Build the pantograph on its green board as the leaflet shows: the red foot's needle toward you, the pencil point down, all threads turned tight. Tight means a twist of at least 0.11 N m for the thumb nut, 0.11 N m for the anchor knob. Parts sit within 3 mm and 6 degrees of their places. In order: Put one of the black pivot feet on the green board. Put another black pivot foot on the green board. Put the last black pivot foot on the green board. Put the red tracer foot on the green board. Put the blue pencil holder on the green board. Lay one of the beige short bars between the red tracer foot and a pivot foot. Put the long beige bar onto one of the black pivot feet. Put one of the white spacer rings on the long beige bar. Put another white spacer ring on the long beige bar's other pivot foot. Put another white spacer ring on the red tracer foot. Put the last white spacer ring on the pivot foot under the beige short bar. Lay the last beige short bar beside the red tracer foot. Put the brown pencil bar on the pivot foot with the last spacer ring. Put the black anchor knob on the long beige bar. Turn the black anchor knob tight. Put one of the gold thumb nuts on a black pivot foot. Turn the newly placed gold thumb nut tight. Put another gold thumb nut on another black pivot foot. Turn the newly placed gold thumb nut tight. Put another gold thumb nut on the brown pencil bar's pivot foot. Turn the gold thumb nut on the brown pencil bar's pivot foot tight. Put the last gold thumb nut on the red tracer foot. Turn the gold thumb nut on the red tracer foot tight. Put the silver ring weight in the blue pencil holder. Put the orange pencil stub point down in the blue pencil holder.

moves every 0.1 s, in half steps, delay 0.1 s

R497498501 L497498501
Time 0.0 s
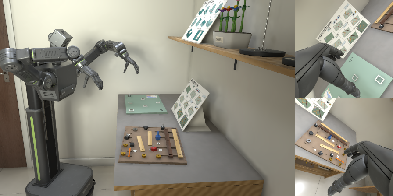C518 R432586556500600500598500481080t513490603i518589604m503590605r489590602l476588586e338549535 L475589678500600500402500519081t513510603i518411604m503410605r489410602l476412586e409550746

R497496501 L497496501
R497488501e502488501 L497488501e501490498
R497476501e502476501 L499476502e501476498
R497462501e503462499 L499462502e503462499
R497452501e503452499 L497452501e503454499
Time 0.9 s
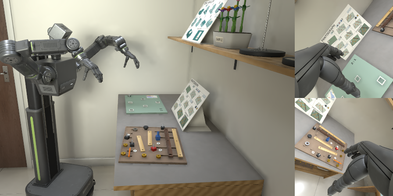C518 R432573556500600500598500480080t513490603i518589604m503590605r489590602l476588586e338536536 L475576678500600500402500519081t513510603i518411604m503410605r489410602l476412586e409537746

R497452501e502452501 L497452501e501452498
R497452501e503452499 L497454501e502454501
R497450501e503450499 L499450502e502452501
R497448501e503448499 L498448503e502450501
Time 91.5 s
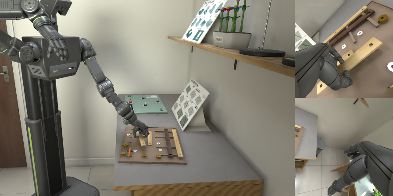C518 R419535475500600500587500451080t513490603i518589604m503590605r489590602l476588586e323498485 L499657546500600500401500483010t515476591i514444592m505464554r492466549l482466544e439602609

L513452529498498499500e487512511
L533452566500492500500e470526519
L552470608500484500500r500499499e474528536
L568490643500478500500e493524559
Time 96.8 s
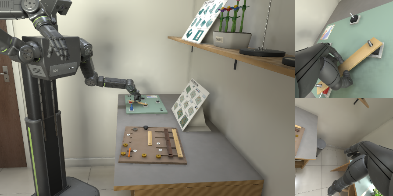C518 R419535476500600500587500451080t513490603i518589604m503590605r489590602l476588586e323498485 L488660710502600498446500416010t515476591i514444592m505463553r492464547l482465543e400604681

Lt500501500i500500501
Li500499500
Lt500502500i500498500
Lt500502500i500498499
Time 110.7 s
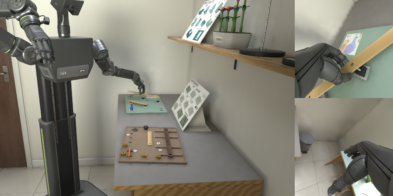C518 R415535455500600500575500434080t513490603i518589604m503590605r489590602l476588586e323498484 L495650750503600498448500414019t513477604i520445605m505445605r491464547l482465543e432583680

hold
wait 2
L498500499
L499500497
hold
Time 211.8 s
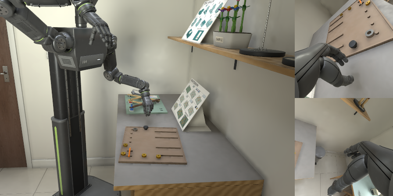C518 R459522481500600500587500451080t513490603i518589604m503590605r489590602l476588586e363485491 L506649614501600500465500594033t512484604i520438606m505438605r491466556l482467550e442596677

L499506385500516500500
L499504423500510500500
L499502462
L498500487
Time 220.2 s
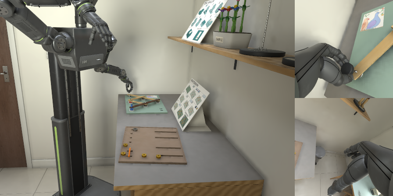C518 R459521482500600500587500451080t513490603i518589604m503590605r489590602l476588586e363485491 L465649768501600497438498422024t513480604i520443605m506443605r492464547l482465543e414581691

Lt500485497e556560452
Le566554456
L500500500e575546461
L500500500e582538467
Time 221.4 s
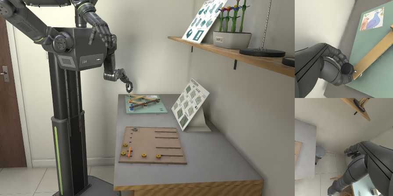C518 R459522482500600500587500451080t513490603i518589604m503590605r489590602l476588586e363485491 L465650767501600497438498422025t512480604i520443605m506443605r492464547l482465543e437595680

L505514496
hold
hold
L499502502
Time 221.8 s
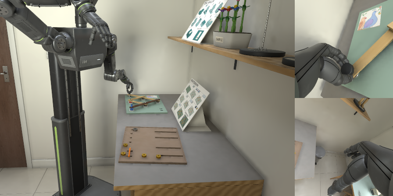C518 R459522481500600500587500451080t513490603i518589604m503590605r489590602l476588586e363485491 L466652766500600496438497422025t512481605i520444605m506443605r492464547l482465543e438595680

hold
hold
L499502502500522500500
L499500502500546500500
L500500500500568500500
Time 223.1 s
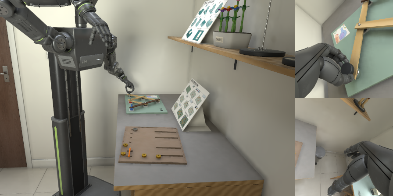C518 R459522482500600500587500451080t513490603i518589604m503590605r489590602l476588586e363485491 L466652766498600498402497479024t514481604i520444605m505444605r492464547l482465543e436581697

Lt499488497i499506498m500503499
Lt500496500i500502500m500501500
L500500500500494500500t500501500i500499500m500499500
L497498501502468497500t500501500i500499500m500499500
L496498500506436494500t500501500i500498500m500498500e485572419
L497498498508406495500t500502500i500498500m500497500
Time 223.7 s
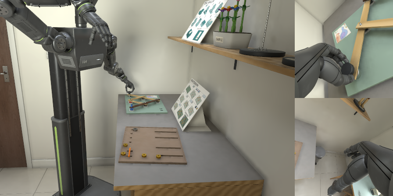C518 R459522482500600500587500451080t513490603i518589604m503590605r489590602l476588586e363485491 L466652766498600498404497473028t514483604i521442605m505443605r492464547l482465543e435583695

L498498496505384499500t500505500i500493500m500494500r500501501l500500501e526576390
L499498497503374499500t500504500m500494500r500502503l501502502
L501498498503370499500t499502500i499496500r500501505l500502504e594540416
L502498501503370499500l500501503
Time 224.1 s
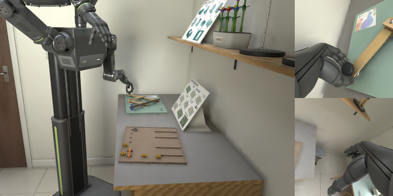C518 R459522482500600500587500451080t513490603i518589604m503590605r489590602l476588586e363485491 L466652766500600500439500421037t514487604i521436606m505437605r492465548l482466544e438596677

L500500500502368501500m501499500r500500502l500500502
L500498500502368501500r500500503l500500501
L500498500501370503500l500500501
L502498501501370503500r500500503l500500501
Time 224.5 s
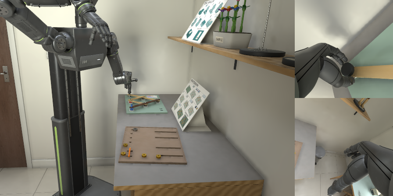C518 R459522482500600500587500451080t513490603i518589604m503590605r489590602l476588586e363485491 L466652766501600501525500403039t513487604i520435606m505435605r492466553l482467547e465595670

L502498501501372503500l501500501
L499498502499378502500l501500501
L498500503499392502500r500500501l500500501
L498498503499428502500l500500502
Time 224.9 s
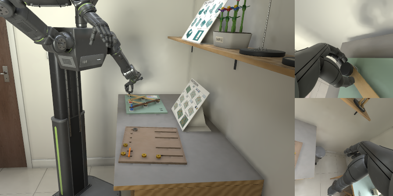C518 R459522481500600500587500451080t513490603i518589604m503590605r489590602l476588586e363485491 L466652766501600501580500441039t513487604i520435606m506435605r492466555l482467548e472586680

hold
L499496497
hold
hold
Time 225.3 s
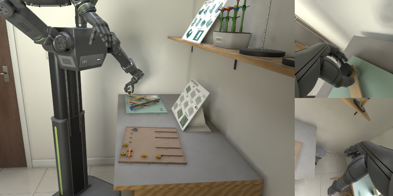C518 R459522482500600500587500451080t513490603i518589604m503590605r489590602l476588586e363485491 L466652767500600501595500469039t513487604i520435606m506435605r492466556l482467550e470578691

Lt500497500i500503500m500502500
L496498500t500495500i500505500m500505500
Lt500495500i500505500
Lt500495500i500506500m500505500
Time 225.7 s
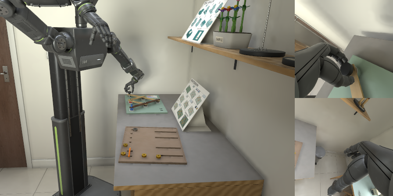C518 R459522482500600500587500451080t513490603i518589604m503590605r489590602l476588586e363485491 L466652766500600500595500468035t513485605i520438606m506437605r492466556l482467550e470579691

L498500499t500496500i500506500m500505500
L498500499500502500500t500501500i500506500m500505500
Lt500499500i500502500m499500500
L498498499500506500500t500492499i500504499m500502499r500500499l500500499
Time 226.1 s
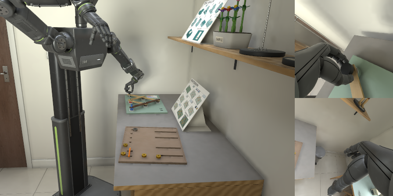C518 R459522482500600500587500451080t513490603i518589604m503590605r489590602l476588586e363485491 L466652766500600500595500468027t513482605i520443606m506442605r492466556l482467550e470579690

L500500500500528500500t501486497i499506498m500504498r500500497l500500498
L500500500502556501500t501485497m500505498l501500498
L498500499502584501500i499506498l501500498
L499498497502602501500t501486496i499507498m500505498r500500498l501500498
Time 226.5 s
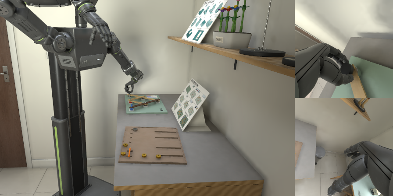C518 R459522482500600500587500451080t513490603i518589604m503590605r489590602l476588586e363485491 L466652766500600500589500454025t513481605i520443606m505443605r492466553l482467548e471583685

L498500499503610499500t501485496i499508498m500506498r500500498
L498500499503612499500t500486496r500500498l500500498
L498500499503614499500r500500498l500500498
L498500499500614500500
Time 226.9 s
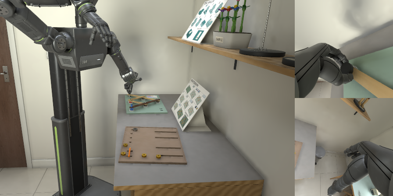C518 R459522482500600500587500451080t513490603i518589604m503590605r489590602l476588586e363485491 L466652766500600500544500410025t514480604i520442606m505442605r492466551l483467546e469593671

L497500498500614500500r500500498l500500498
L497500498501614498500
L497500498501614498500
L497500498499614497500r499499499l500499499e398478562
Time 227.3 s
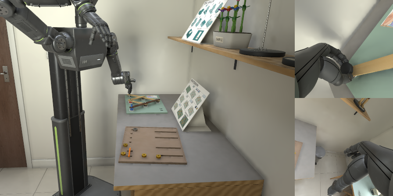C518 R459522482500600500587500451080t513490603i518589604m503590605r489590602l476588586e363485491 L466652766499600501476500403025t513480604i520442606m505442605r492466549l482467544e451599671

L497500498499614497500
L498500499499612497500
L498500499498606499500
L498500499498592499500r500499499l500499500
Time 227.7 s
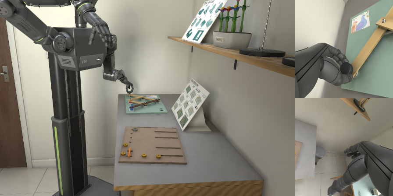C518 R459522482500600500587500451080t513490603i518589604m503590605r489590602l476588586e363485491 L466652766500600501419500441025t512480604i520442606m505442605r491465548l482466543e435593683

L497500498498562499500
hold
hold
hold
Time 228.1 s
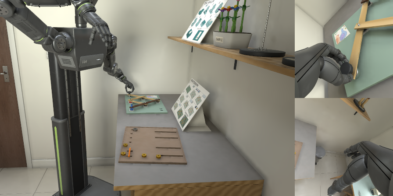C518 R459522482500600500587500451080t513490603i518589604m503590605r489590602l476588586e363485491 L466652766501600500402501481025t512480604i520443606m505442605r491465547l482465543e435583696

L498500499
hold
hold
Lt502490498i499507498m500505499
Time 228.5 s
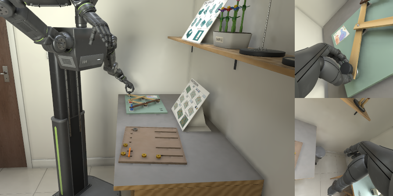C518 R459522482500600500587500451080t513490603i518589604m503590605r489590602l476588586e363485491 L466652766501600500402501481025t512480604i520443606m505442605r491465547l482465543e435582696

L498500499500494500500t501497500i500502500m500502500
L498496499500468500500t500501500i500499500m500499500e494538459
L497494501500434500500t500501500i500499500m500499500
L497496501500402500500t500502500i500498500m500498500
L497496501500382500500t500502500i500498500m500498500e526570397
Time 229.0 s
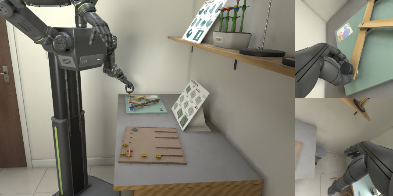C518 R459522482500600500587500451080t513490603i518589604m503590605r489590602l476588586e363485491 L466652766500600500406500465028t512481604i520441606m506440605r491465547l482465543e434588690

L498498499503374499500t500505500i499494500m500495500r500500501l500500501
L498498499503370499500t500504500i499494499r500501504l500501503e594540416
L500498500502370501500i500497499m500498500r500501503
L502498501502368501500r500501505l501502504
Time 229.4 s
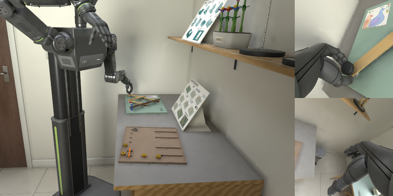C518 R459522481500600500587500451080t513490603i518589604m503590605r489590602l476588586e363485491 L466652766501600500455500411037t512485604i520435606m506436605r491465549l482465544e442598674

L502498501501368503500
L502498501501370503500r500500504l500500502
L500498500501370503500r500500502l500500501
L500498500501372503500l500500501
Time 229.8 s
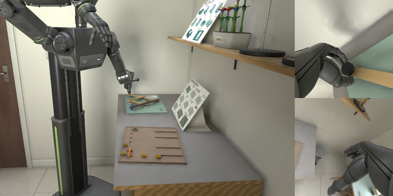C518 R459522481500600500587500451080t513490603i518589604m503590605r489590602l476588586e363485491 L466652766501600500543500410038t512486604i520435605m506435605r492466554l482467548e470592672

L499500502499378502500r500500501l500500501
L498500503499392502500
L499498502499428502500l501500501
hold
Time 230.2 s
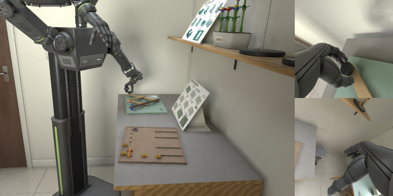C518 R459522482500600500587500451080t513490603i518589604m503590605r489590602l476588586e363485491 L466653766501600501589499455038t512486604i520435605m506435605r492466555l482467549e472583684

L500496500497490501500
hold
hold
hold
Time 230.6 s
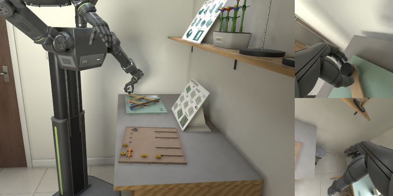C518 R459522482500600500587500451080t513490603i518589604m503590605r489590602l476588586e363485491 L466652766500600500595500469038t512486604i520435605m506435605r492466556l482467550e470579691

hold
hold
L496498500
hold
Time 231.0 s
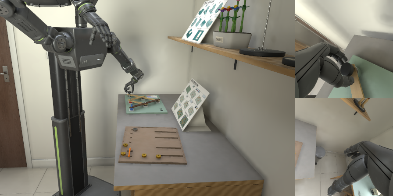C518 R459522482500600500587500451080t513490603i518589604m503590605r489590602l476588586e363485491 L466652766500600500595500469038t512486604i520435605m506435605r492466556l482467550e470578691

hold
hold
Lt501497500i500502500m500503500
Lt501495500i500505500m500505500
Lm500505500
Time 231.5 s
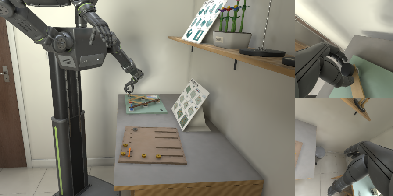C518 R459522482500600500587500451080t513490603i518589604m503590605r489590602l476588586e363485491 L466652766500600500595500469034t513484604i520437605m506438605r492466556l482467550e470579691

L498500499500502500500t500496500i500504500m500505500
Lt500501500i500504500m500505500
Li500504500m500505500
L497498501i500504500m500501500
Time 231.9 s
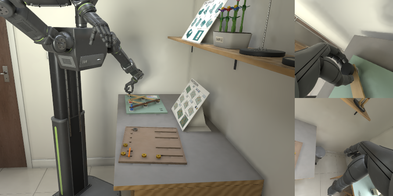C518 R459522482500600500587500451080t513490603i518589604m503590605r489590602l476588586e363485491 L466652766500600500595500468028t513483605i520441605m506443606r492466556l482467550e470579690

L497498501500506500500i500504500
L498498499500530500500t500499500i500499500m500502499
L498500499502558501500t500492499i499501500m500505499r500500499
L499500497502586501500t501486498i499504499m499507498r500500497l500500498
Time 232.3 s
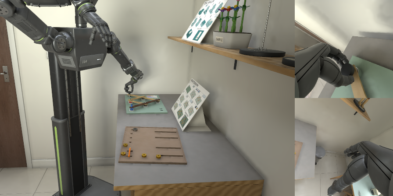C518 R459522482500600500587500451080t513490603i518589604m503590605r489590602l476588586e363485491 L465652766500600499591500458028t513484605i520443605m506444605r492466556l482467550e471581688

L498498499502604501500t501484496i499507498m499508497
L498498499502614501500t500485497
L498500499503616499500i499509498m500509497r500500498l501500498
L497500501501616498500t498486497r500500498
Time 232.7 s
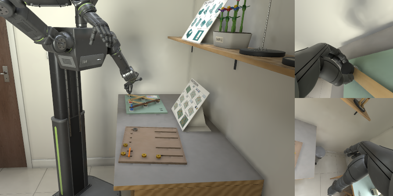C518 R459522482500600500587500451080t513490603i518589604m503590605r489590602l476588586e363485491 L466652766500600500541500409025t514481604i520443605m505444605r492466553l482467548e469593671

L496500500501616498500r500500498l501500498
L497500498501618498500
L497500498501618498500r500500498l500500498
L497500498499618497500
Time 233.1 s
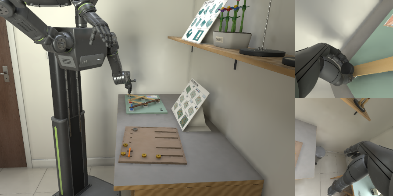C518 R459522482500600500587500451080t513490603i518589604m503590605r489590602l476588586e363485491 L466652766499600501471500404025t513481604i520443605m505444606r492466551l483467545e450598671

L497500498499618497500
L495500497499616497500m500510496r500499498l500499499e429454584
L495500497498614499500
L497500498498608499500
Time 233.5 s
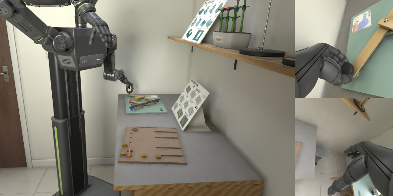C518 R459522482500600500587500451080t513490603i518589604m503590605r489590602l476588586e363485491 L466652766500600501420500440025t513481604i520443606m505444606r492466549l482466544e437594681

L497500498498596499500
L495500497498564499500
hold
L495500497497510501500
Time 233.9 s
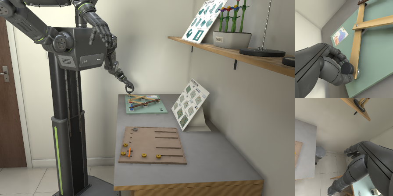C518 R459522482500600500587500451080t513490603i518589604m503590605r489590602l476588586e363485491 L466652766500600501401501489025t512481604i520443606m505444606r492465548l482466544e437579699

hold
hold
hold
L498498499500500500500
hold
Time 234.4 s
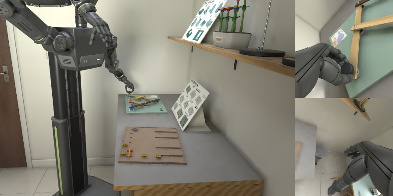C518 R459522482500600500587500451080t513490603i518589604m503590605r489590602l476588586e363485491 L466652766500600500401500490025t512481604i520443606m505444606r492465548l482466544e437578700

hold
hold
L498498499500500500500
hold
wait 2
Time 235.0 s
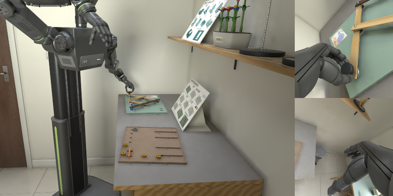C518 R459522482500600500587500451080t513490603i518589604m503590605r489590602l476588586e363485491 L466652766500600501401501490025t512481604i520443605m505444606r492465548l482465543e437578699

Lt500487497l500499499
L497500498t500494499i499504499m500505499
L494500499500494500500t500501500i500499500m500499500l500500501
L494498499498466499500l500501501
L494496499498432499500t500502500i500499500m500499500
L495496497500400500500t500502500i500499500m500499500e486592391
L495496497500380500500t500504500i500497500m500498500
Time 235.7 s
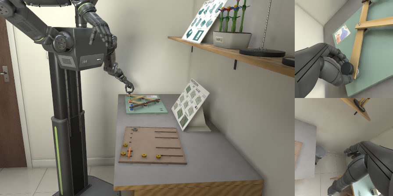C518 R459522482500600500587500451080t513490603i518589604m503590605r489590602l476588586e363485491 L466652766500600500404500472029t512482605i520441606m505441606r492465548l482466544e434585693

L497498498501368498500t500505500i499494500m500493499r500501502l501501502e547570390
L498498499503364499500t500503500i499494499r500501505l500501503
L500500500503364499500i499497499
L502498501502364501500m500500499
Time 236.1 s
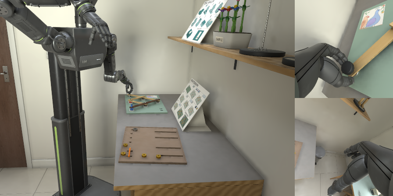C518 R459522481500600500587500451080t513490603i518589604m503590605r489590602l476588586e363485491 L465652766501600500460500408040t512487605i520434605m505434605r492466551l482467546e445599672

L502498501502364501500i500501500m500501500r500500502l501500501
L502498501501364503500t501499500l501500501
L500498500501366503500r500500502l500500501
L500498500501366503500l500500501
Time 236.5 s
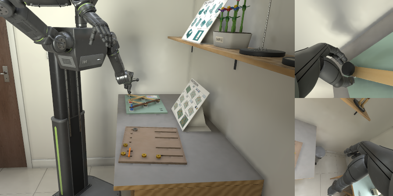C518 R459522481500600500587500451080t513490603i518589604m503590605r489590602l476588586e363485491 L465652766501600500531500405040t512487605i519435605m505435605r492467554l482467547e464596670

L499500502499374502500l500500501
L498500503499388502500r500500501l500500501
L499498502499426502500l500500502
hold
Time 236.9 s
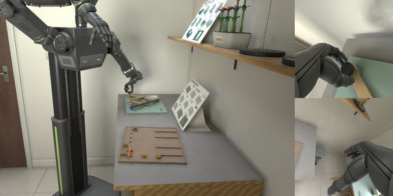C518 R459522482500600500587500451080t513490603i518589604m503590605r489590602l476588586e363485491 L466653766501600501589499454039t513486605i520435605m505435605r492467555l482467549e471584684

L499496497497490501500
hold
hold
Lt500497500i500502500m500503500
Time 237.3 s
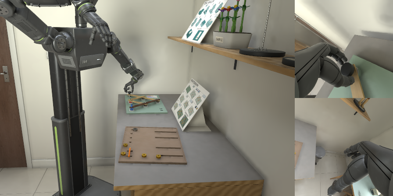C518 R459522482500600500587500451080t513490603i518589604m503590605r489590602l476588586e363485491 L466652766500600500595500469039t513486605i520435605m505435605r492467555l482467550e470579690

Lt500495500i500505500m500505500
Lm500505500
L497500501500502500500t500496500i500504500m500505500
Lt500501500i500504500m500505500
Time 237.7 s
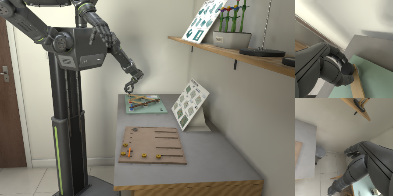C518 R459522482500600500587500451080t513490603i518589604m503590605r489590602l476588586e363485491 L466652766500600500595500469031t513483605i520439605m505439605r492467555l482467550e470579690

Lt500501500i500504500m500505500
L498498499i500504500m500505500
L498498499500506500500t500498500i501500500m500501500
L500500500500530500500t500492499i500502500m500503499r500500499l500500499
